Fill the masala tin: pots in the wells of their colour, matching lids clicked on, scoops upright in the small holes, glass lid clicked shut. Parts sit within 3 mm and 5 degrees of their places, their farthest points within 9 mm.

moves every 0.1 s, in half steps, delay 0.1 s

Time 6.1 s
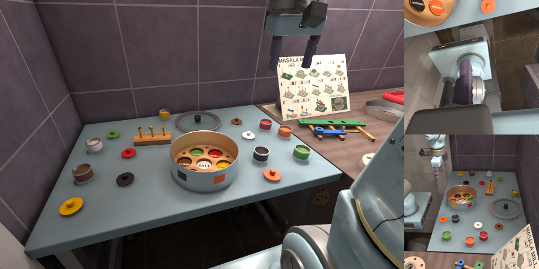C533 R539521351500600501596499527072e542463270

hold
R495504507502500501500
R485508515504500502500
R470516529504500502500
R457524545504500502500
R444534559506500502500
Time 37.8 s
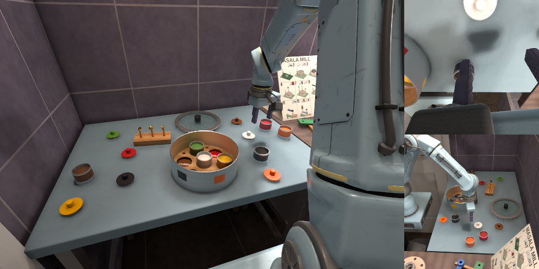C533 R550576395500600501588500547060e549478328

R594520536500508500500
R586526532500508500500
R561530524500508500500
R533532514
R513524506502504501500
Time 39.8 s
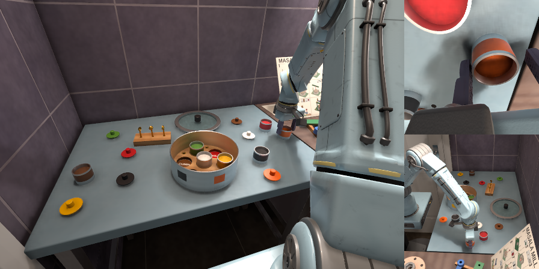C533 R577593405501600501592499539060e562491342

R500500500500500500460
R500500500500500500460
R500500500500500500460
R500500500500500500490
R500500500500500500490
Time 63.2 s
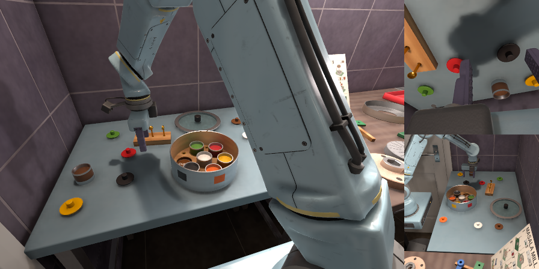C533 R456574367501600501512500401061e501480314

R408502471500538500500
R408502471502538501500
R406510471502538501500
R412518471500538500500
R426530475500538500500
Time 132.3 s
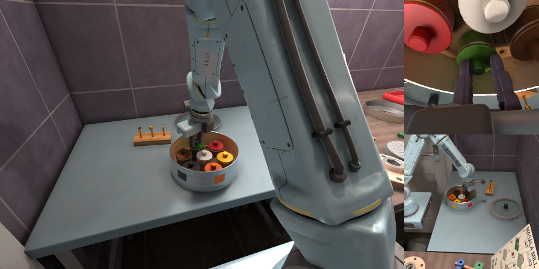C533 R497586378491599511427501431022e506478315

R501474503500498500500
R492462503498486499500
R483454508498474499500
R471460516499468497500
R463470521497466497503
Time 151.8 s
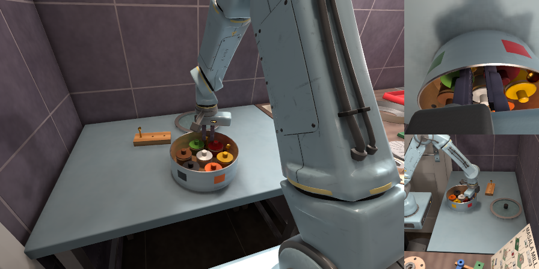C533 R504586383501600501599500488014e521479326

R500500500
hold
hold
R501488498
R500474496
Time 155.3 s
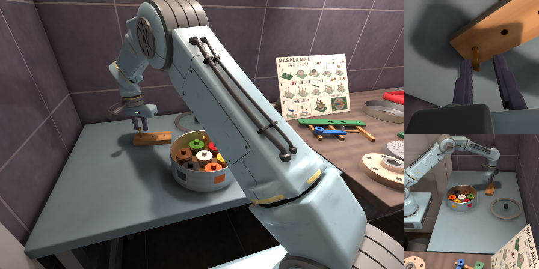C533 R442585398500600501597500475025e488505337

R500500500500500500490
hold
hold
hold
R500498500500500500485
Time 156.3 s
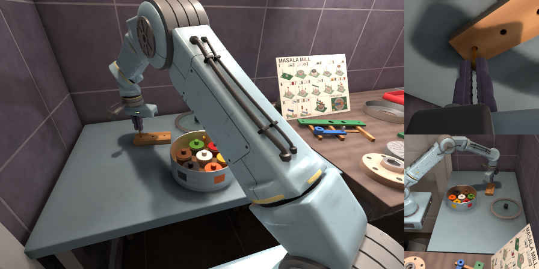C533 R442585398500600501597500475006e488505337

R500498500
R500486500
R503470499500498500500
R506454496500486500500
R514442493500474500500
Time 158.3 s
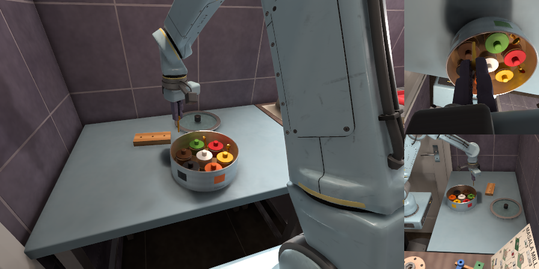C533 R483564376499600500569501572005e522474316

R509562493500480500500
R505552498500490500500
R501538498
R500520500
hold
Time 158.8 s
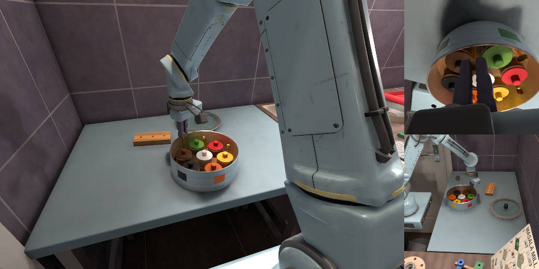C533 R485578374499600500559500581005e522476321

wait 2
R500500500
R500504500502500501500
R500508500
R500510500502500501500
R500510500
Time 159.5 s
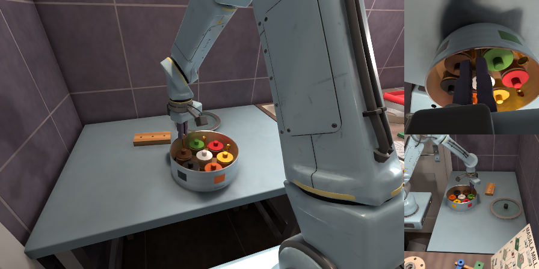C533 R485579375499600501559500581005e521477322

R500510500
R500512500
R500512500
R500512500
R500510500
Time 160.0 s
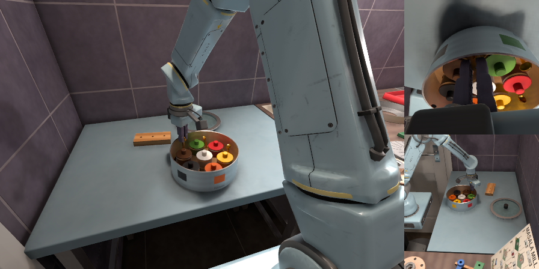C533 R485582375498600502559500581005e521478323

R500510500
R500510500
R500510500
R500510500
R500510500
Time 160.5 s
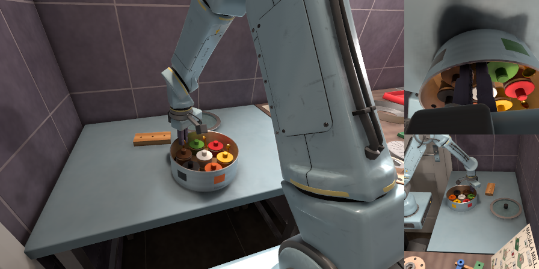C533 R485585375499600502559500581005e520479325

hold
R500502500
hold
hold
R500502500500500500510
R500502500500500500508
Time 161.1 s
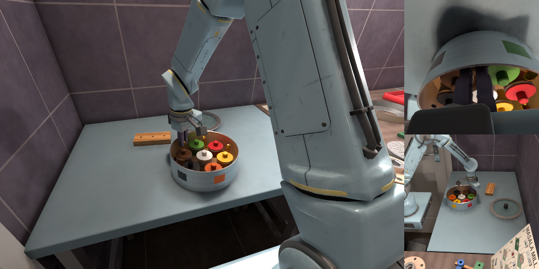C533 R485586375499600502559500581006e519479325

hold
hold
hold
R497498497
hold
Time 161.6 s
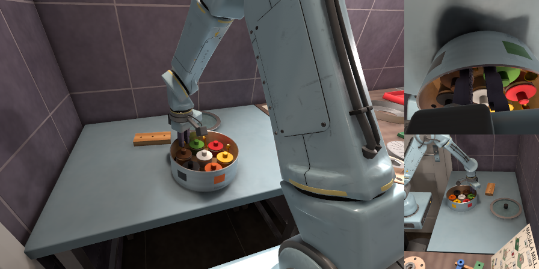C533 R485586375498600502559500581014e519479325

R499498497
hold
hold
hold
hold
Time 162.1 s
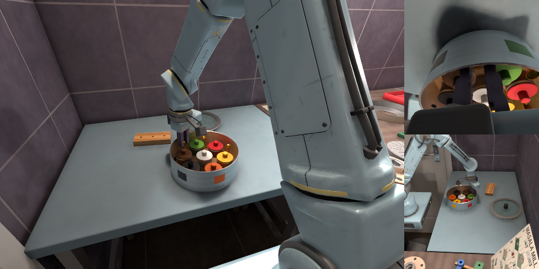C533 R484586374498600502559500581014e519479325

hold
hold
hold
hold
hold
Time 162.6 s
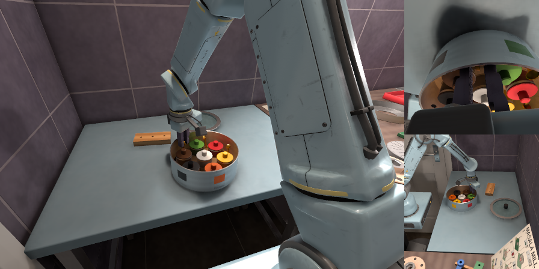C533 R484586374498600502559500581014e519479325

hold
R501488498
R503476497
R503468497
R501468503
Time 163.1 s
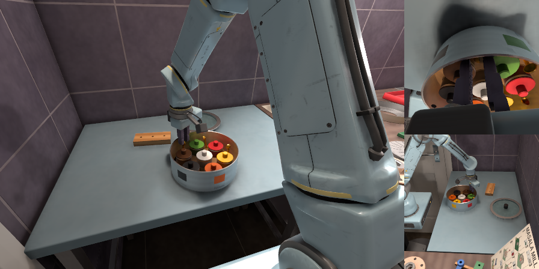C533 R485582374498600502559499581014e520478323

R503468519
R505472539501498498529
R507484566
R509498586
R514508600498498499500
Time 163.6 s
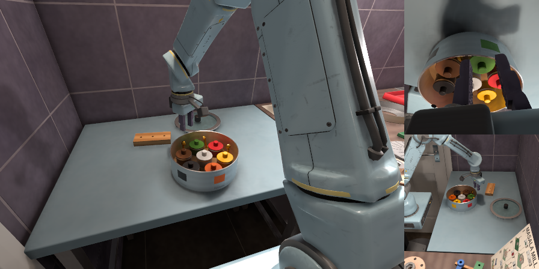C533 R486575384499600502559499581034e522478324

R513512606
R512514605
R512514603502498501500
R513514606
R513516601500498500500
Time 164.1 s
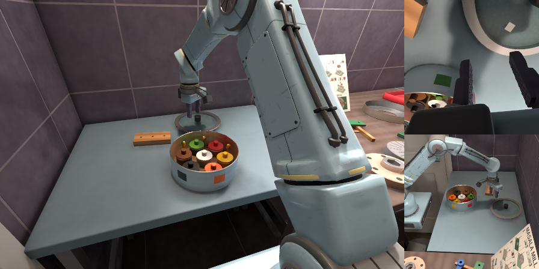C533 R490578413500600501557499582043e521493343

R513522592
R510528574
R505530545
R501528522500498500500
R499516506
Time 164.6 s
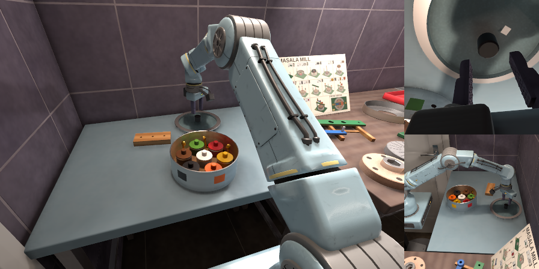C533 R493585432500600501556499583043e520511358

hold
hold
hold
R500496489501516498500
R501492477500530496500
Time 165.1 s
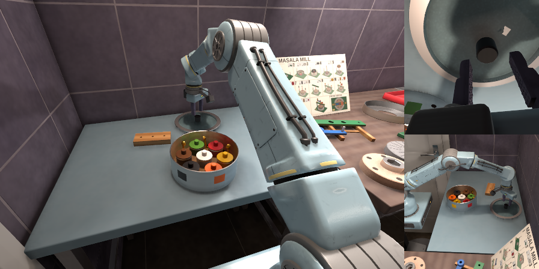C533 R493586433500600501557499582043e520513359

R505486459501534494500
R509484443501534494475
R511478433502534494500
R511476429501534494500
R512476427501534494500e501440446
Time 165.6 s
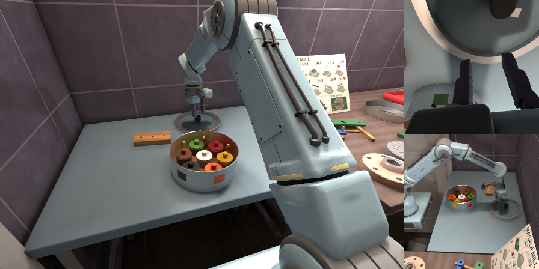C533 R494583421505600501578495562035e518500350

R513478425501534494500e501444446
R514478428502534494500e498450443
R513478429502534494500e497454442
R514478428502534494500e498458443
R514482428503534493500
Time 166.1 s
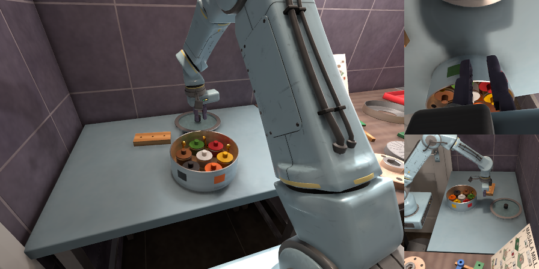C533 R498576398510599501595490530018e517485334

R512490436503532493500
R512500446502532494500
R508512466502528494500
R504520485502520496500
R502516496501510498500
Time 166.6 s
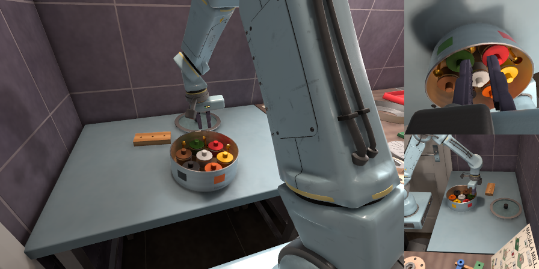C533 R501576384515599500599485501018e516478322

hold
hold
hold
R496506498501500498500
R494512498
R496516498499500497500
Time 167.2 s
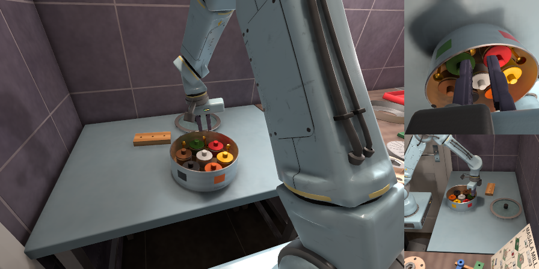C533 R501578384516599500599484498018e515479323

R502520501
R502522501
R502520501
R500520500
R501520498
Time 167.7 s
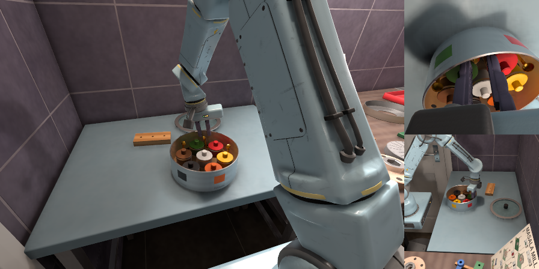C533 R501583384517598500598483498018e513481325

R504512500
R509502499
hold
R504498500
R502498501500500500482
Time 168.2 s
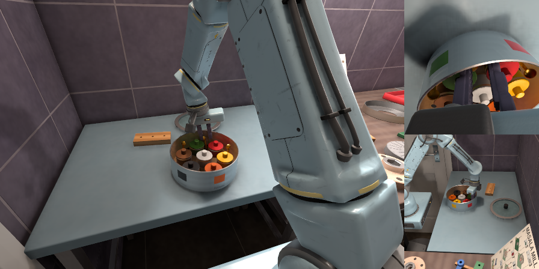C533 R502586384517598500598483498018e513482326

hold
R500500500
hold
hold
hold
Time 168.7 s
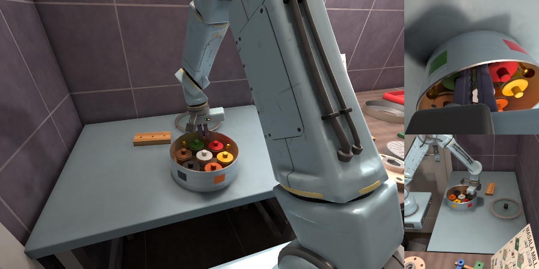C533 R502585384517598500598483498006e513482326

hold
R502500501501500507500
R504500500503500512500
R504500500503500514500
R505500498502500516500
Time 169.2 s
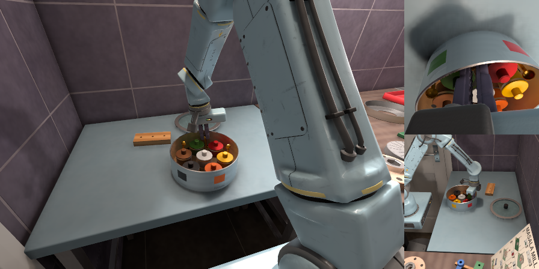C533 R503585384513599501599487498005e516481326

R505500498502500516500
R504500500503500514510
R503500499501500509508
R502500501
hold
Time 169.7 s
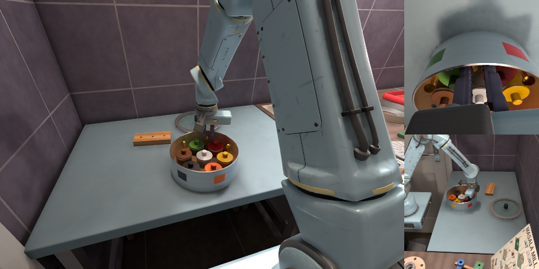C533 R504585384500600503600500498014e522479326

hold
R498498499
R494498499
hold
hold
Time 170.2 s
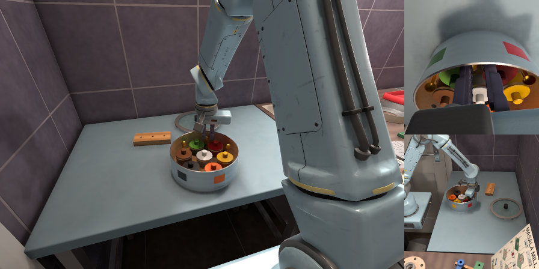C533 R503585383500600503600500498014e522479326

hold
hold
R499486497
R500474496
R500468496
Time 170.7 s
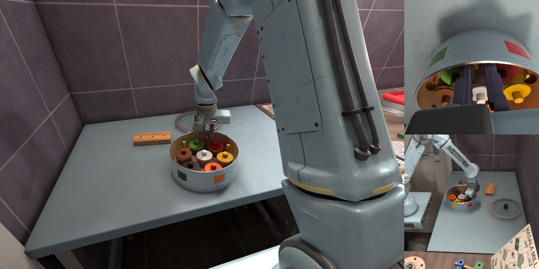C533 R503584383500600503600500498014e522478325

R500466500
R498458506
R496454514500498500500
R492468538500496500500
R487488566500494500529
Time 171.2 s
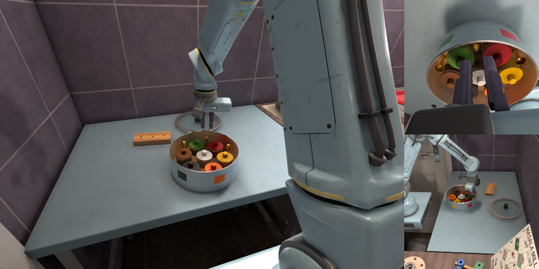C533 R503573384500600503600500498014e524475320

R480508587498494499500
R477518599499496502500
R478522603499496502500
R479524606500494500500
R474524606500494500500
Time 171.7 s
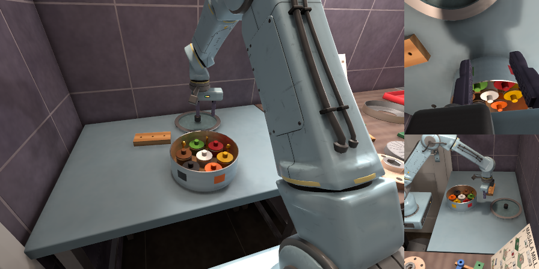C533 R498574407500600502600500503043e520487337

R476526603500496500500
R480530592500496500500
R485536576499494502500
R490536550
R495532522502498501500
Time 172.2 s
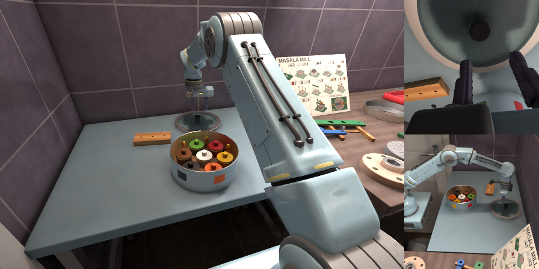C533 R492582433500600500600500509043e515512357

R498516506
hold
hold
hold
R500510500
R500518500
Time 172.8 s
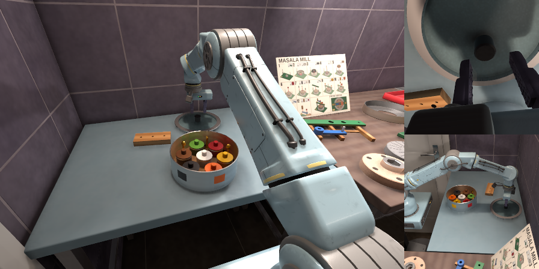C533 R491586436500600501600500509043e514516360

R500528500
R500532500
R502530501
R504522500
R504514500
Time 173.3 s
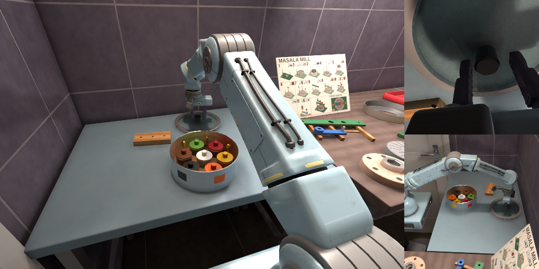C533 R492593436500600501600500509043e514519361

R504508500
R502504501
hold
hold
R500498500500500500460
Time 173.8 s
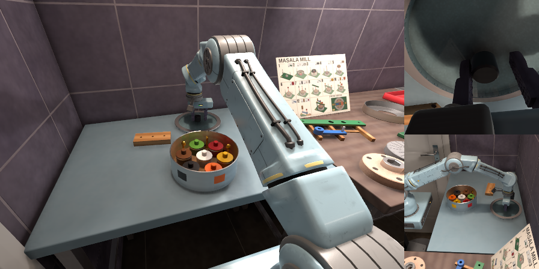C533 R492595436500600501600500509043e515519361

R500500500500500500460
R500500500500500500460
R500500500500500500467
hold
hold
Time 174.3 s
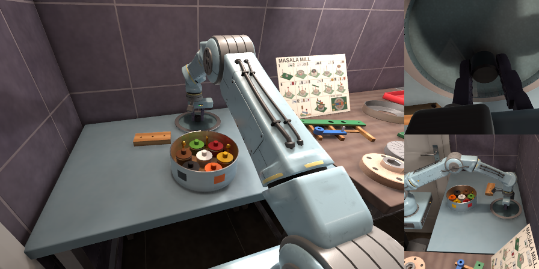C533 R492595436500600501600500509029e515519361

R500498500
R500486500
R500470496500498500500
R502448486
R502432470
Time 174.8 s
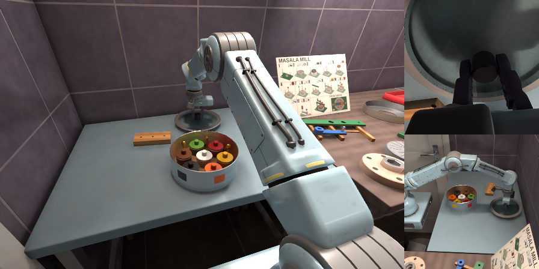C533 R492591436500600501599500510028e515518361

R506428446500498500500
R505434426
R507444412
R507454407499498497500
R509460402
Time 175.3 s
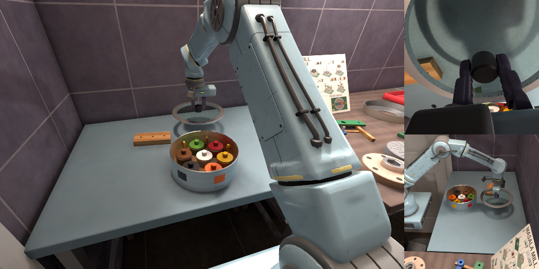C533 R494575417499600501599500511028e517497347

R509464402500498500500
R510468400
R509472397
R509474397498498499500
R508476399
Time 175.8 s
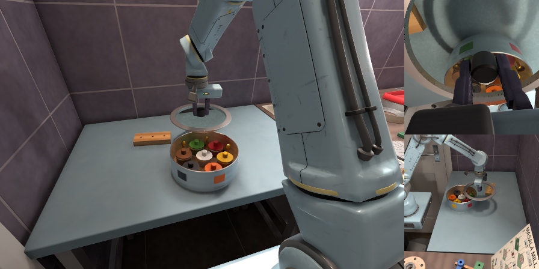C533 R496567393499600502599501512028e522478325

R510482400
R509492402501498498500
R507508418
R504524439498498499500
R503530467
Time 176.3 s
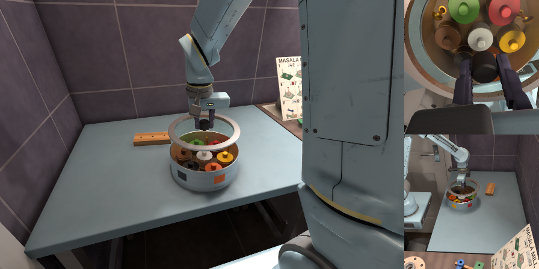C533 R499566365500600502599500514028e527468305

R502526486
R502516496
R500504500
hold
hold
R500506500
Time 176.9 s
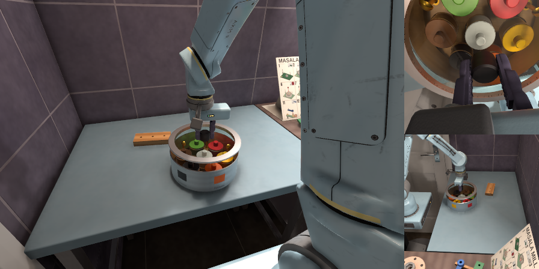C533 R499571362499600501599500515028e527469305

R499516502
R499518502
R500516500
R501514498
R500512500
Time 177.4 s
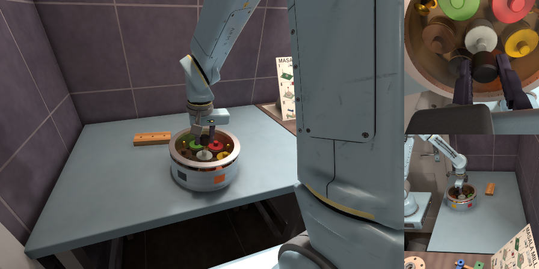C533 R499576362499600501599500515028e526470308

R500510500
R500510500
R500512500
R500514500
R500520500
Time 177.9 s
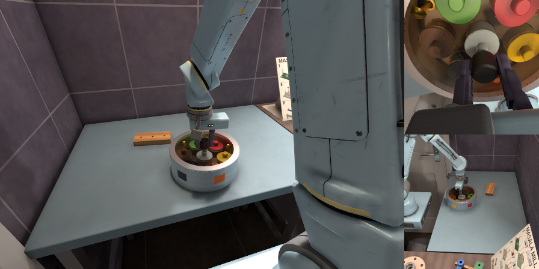C533 R499578362500600501599500515028e524471310

R500526500500500500500
R500532500
R501534498
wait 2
R500516500
R500502500499500502510
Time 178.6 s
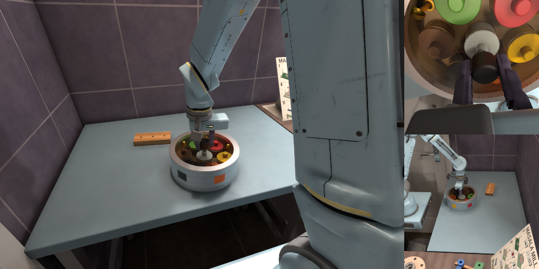C533 R499579362500600502599500515028e524471310

R500498500499500502507
hold
hold
hold
R498498499
